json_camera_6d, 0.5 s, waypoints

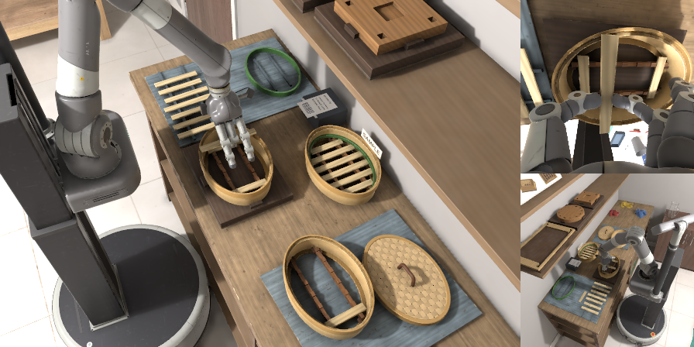R -99 -102 1586, 8 73 68, 41 60 -69, 15, tips 0 -21 157, 30 108 169, 0 17 160, -30 115 165. Base. Camera 2134, 0 -61 -79
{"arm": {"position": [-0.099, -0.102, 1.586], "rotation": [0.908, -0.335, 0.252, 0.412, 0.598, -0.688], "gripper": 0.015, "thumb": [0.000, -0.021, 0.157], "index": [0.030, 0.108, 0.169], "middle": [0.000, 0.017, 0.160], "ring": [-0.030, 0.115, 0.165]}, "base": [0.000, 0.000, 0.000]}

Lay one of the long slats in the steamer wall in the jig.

{"arm": {"position": [-0.081, -0.065, 1.582], "rotation": [0.908, -0.335, 0.250, 0.409, 0.587, -0.699], "gripper": 0.000, "thumb": [0.000, -0.020, 0.157], "index": [0.030, 0.108, 0.169], "middle": [0.000, 0.015, 0.158], "ring": [-0.030, 0.116, 0.165]}, "base": [0.000, 0.000, 0.000]}
